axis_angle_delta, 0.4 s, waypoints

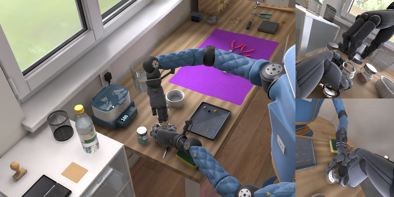R 561 -349 855, 0 0 -100, 10 99 0, 35, tips 17 19 124, 26 72 125, 6 70 124, -14 43 56. L 560 -348 778, -15 -88 -44, -99 17 0, 44, tips 17 -15 124, 26 -75 125, 6 -76 124, -13 -40 66. Camera 735 634 1847, -9 -74 -66, -97 21 -10

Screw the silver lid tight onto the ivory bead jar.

right position: 0.0 0.0 0.0; rotation: 0.37 0.68 -0.63 0.1; gripper: 2.1; thumb: 0.2 2.6 -0.7; index: -0.1 -1.4 -0.3; middle: 0.0 -1.2 -0.4; ring: 0.0 0.0 0.0
left position: 0.0 0.0 0.0; rotation: -0.15 -0.41 0.90 0.1; gripper: 2.7; thumb: 0.7 -5.7 -2.7; index: -0.2 3.0 -1.0; middle: 0.0 3.0 -1.2; ring: 0.0 0.0 -0.4
